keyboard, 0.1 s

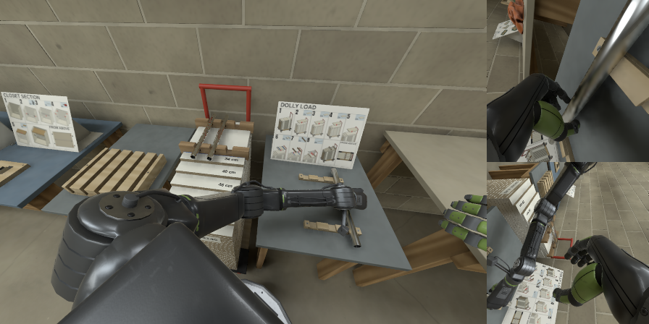R 354 250 99, 5 63 78, -96 -18 21, 57, tips 15 11 124, 21 83 125, 3 82 126, -12 82 122, -28 84 110. L 421 603 356, 8 81 58, -99 0 14, 20, tips 15 -22 124, 15 -71 125, 7 -43 74, -10 -40 66, -22 -39 59. Base. Head 39 46. Camera 634, 0 72 70, 100 0 0

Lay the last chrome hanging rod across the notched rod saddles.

L> f1 w1 x1 thumb 0 6 1 index 0 -6 1 ring 0 0 2
